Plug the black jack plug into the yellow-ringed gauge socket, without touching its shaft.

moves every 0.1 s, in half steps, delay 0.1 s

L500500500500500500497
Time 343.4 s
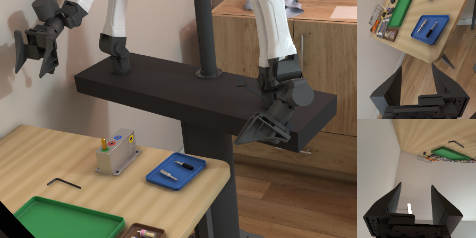C529 R370674641467519407594520471075 L516711577434558452489556582075

L496502502494510494500
L491508505487528484497
L484510508474550473500
L477512508463572461497
L472508506451588454500
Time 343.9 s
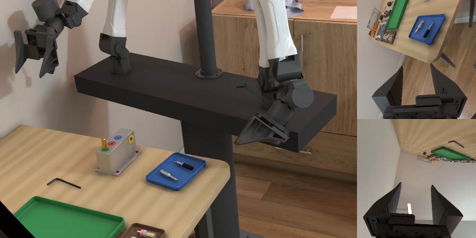C529 R370674641467519407594520471075 L514711578432559457503560580066

L467508506442600449500
L466510509437606449500
L467510511436612452495
L470510511435614455500
L472510510436614459497
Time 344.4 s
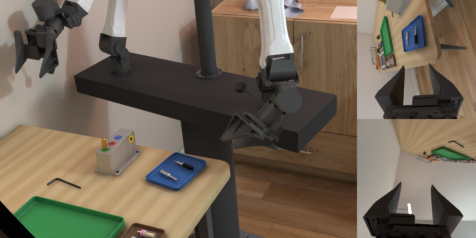C529 R370674641467519407594520471075 L507710577428564475552575541061

L473512510433616463500
L473514510433618467497
L474516507433620472500
L475516504435620475497
L477516503435622480500
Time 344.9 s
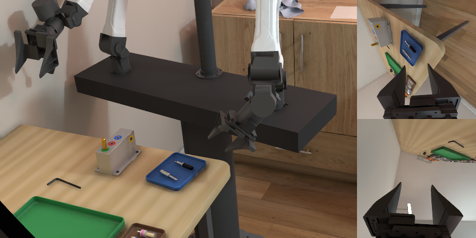C529 R370674641467519407594520471075 L501710577429570494569569476052

L476516501435622484497
L477516503435624489500
L475516504437626492497
L475516504437626497500
L473516501439628500500
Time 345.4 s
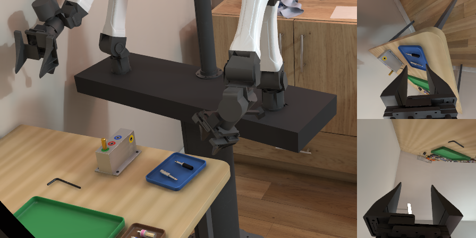C529 R370674641467519407594520471075 L494711577435574514538548421046

L472516499441628504500
L473518496443630508495
L472520494445628511500
L472522494450624513497
L472524494456614514500
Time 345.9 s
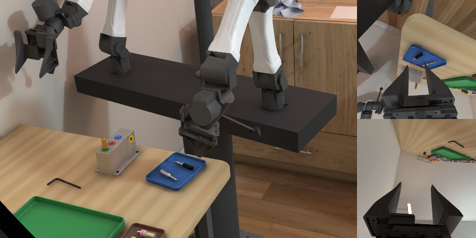C529 R370674641467519407594520471075 L488713576445578530478521405038

L473524496462600513500
L478524496470584511500
L483520498478566509500
L486518496483550507500
L490514494488536504497
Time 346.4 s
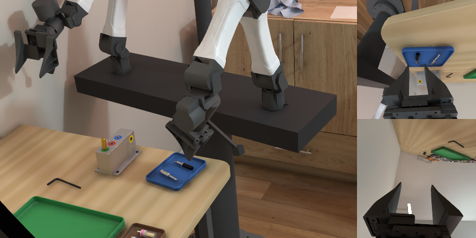C529 R370674641467519407594520471075 L484717577455580540439504421038

L493510495490526503497
hold
L495506496496514500500
hold
hold
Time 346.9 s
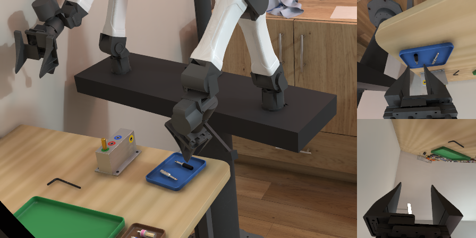C529 R370674641467519407594520471075 L484717576457581541431500427035

L488518504500502500500
L481530512503498501497
L476542519503496501500
L476552526506494499500
L484558529
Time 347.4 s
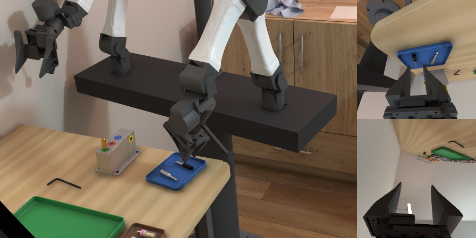C529 R370674641467519407594520471075 L481720577457581541431499428032

L489554526508496498500
L491544518
L494536514505498502496
L496528514
L498524513
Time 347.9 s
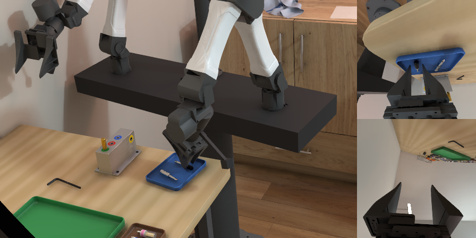C529 R370674641467519407594520471075 L481726579457580541432501427028

L499520514506500499500
hold
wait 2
L499514514506500499472
hold
hold
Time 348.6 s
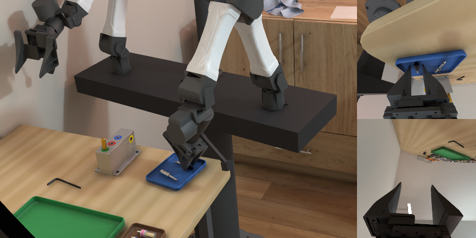C529 R370674641467519407594520471075 L480726580457580541432501427017

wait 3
L502496512505498497500
L506466508502494495500
L494436510500486496500
L473408517498474496500
L440398527496464500500
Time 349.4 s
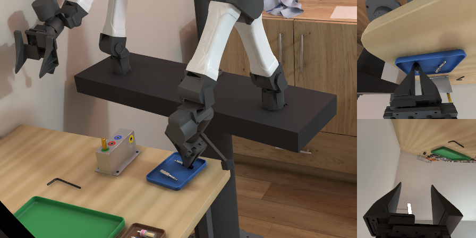C529 R370674641467519407594520471075 L481724581457580541434503425010

L408412544493454504500
L396448560496454502500
L400494568502456495500
L416520564
L429522549503474494500
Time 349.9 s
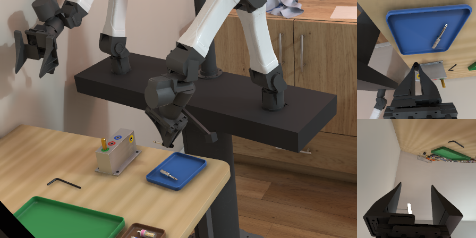C529 R370674641467519407594520471075 L466714591451581532446500416010

L438514528501482497500
L451512514
L463508503
L470502498
L472498494496496502500
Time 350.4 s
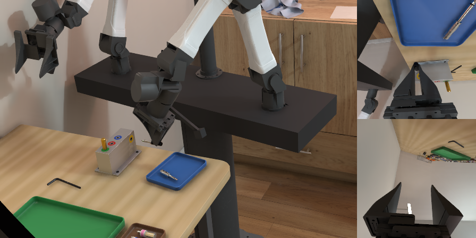C529 R370674641467519407594520471075 L460716597451581531451503413010

hold
L479500495
hold
L484500495
L483500493
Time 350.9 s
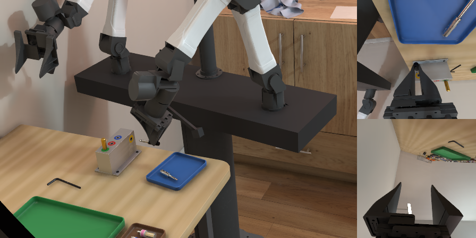C529 R370674641467519407594520471075 L459716597450581530451503413010

hold
L483500493
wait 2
L484500495496498502500
L480500497495498503500
L477500499494496501500
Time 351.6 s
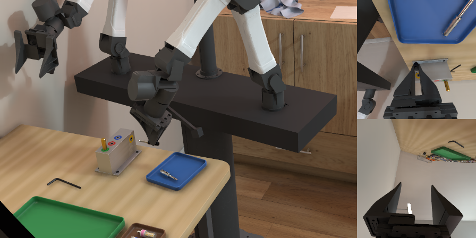C529 R370674641467519407594520471075 L458716597450581530451503413010

L473500501492496502500
L471500502
L470498502493496504500
L470498500491496505500
L469498501
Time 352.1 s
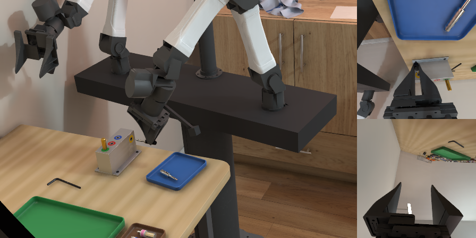C529 R370674641467519407594520471075 L456716599450582528452500412010

L469498501491496505500
L470498502
L472498503493496504500
L474498502493496504500
L476498501
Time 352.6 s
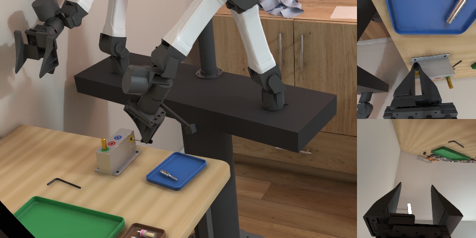C529 R370674641467519407594520471075 L453715600449582526452497412010

hold
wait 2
L486500499
hold
hold
L483500498500500504500
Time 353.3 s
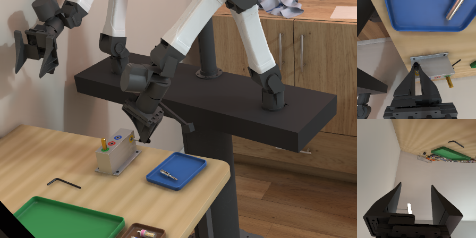C529 R370674641467519407594520471075 L452715600448582524453496412010

L478500498501500511500
L463494503502502517500
L447486507503506523500
L427476516504508529500
L415466522504512534500
L408464523503512535500
L408462523
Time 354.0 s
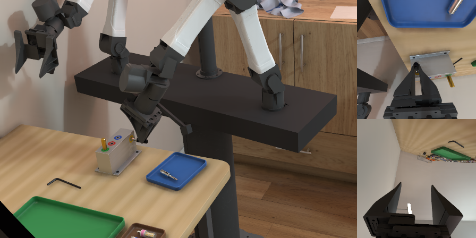C529 R370674641467519407594520471075 L449716602445580525452495412010

L413460523502510530500
L408458526
L404458528
L401458532503512532500
L396450534503514537500
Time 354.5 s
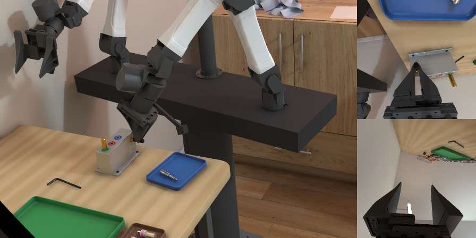C529 R370674641467519407594520471075 L446715603445580526452495412010

L392444535504516541500
L392442535505516543500
L395444533504516541500
L412454526503514535500
L433468519502510526500
L454480511500506518500
L473490505500502509500
L497496499501500502500
L518500495501498497500
L522500495500498496500
L519500497
L507500501499498498500
L494500506500500500500
L490500507501500502500
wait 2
L492500502501500502524
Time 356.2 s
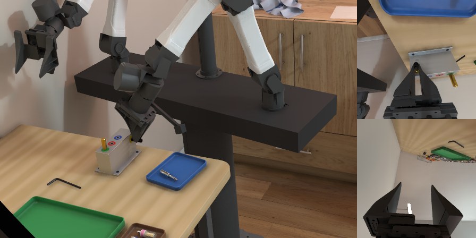C529 R370674641467519407594520471075 L446716603446580525453496412010

hold
hold
hold
L494498501501500502510
L507484496501502502500
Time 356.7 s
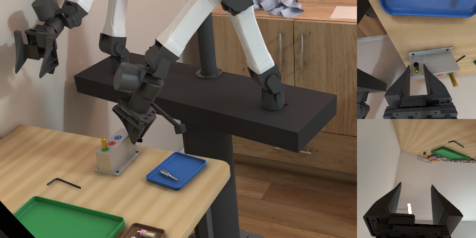C529 R370674641467519407594520471075 L446716603446580525453496412044

L524468490501504502510
L539446484
L555422480501506502510
L567402473
L579394474502506504511
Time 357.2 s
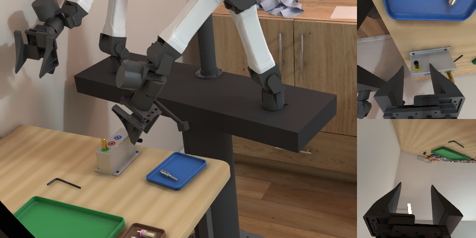C529 R370674641467519407594520471075 L451710600446580525453495412064

L583400477
L579406479503506501500
L561414479502504504500
L543424482498502505500
L526442489
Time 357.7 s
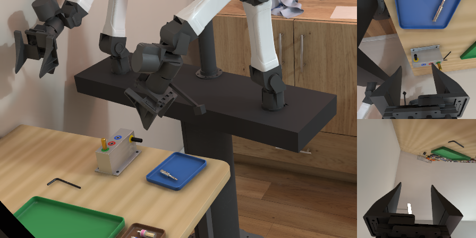C529 R370674641467519407594520471075 L462697594445580524453495412075

L513458495
hold
hold
hold
hold
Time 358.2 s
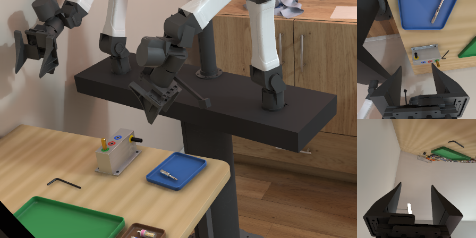C529 R370674641467519407594520471075 L464694594445580525453495412075

hold
hold
hold
hold
hold
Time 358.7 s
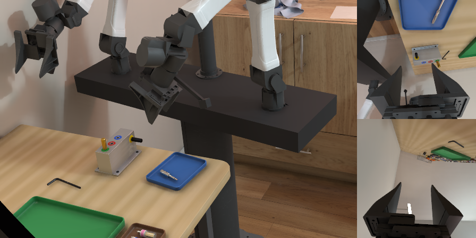C529 R370674641467519407594520471075 L464694594446580525453495412075

hold
hold
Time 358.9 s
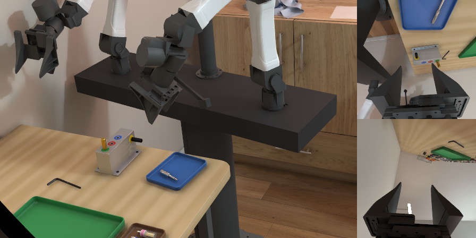C529 R370674641467519407594520471075 L464694594446580525453495412075

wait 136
L497482499
done
